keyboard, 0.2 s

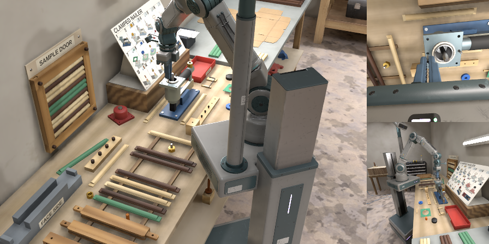R -67 966 1638, 0 100 0, 42 0 91, 3. Base. Camera 1179, 0 59 81, 100 1 0

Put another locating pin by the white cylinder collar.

> d1 f6 x3
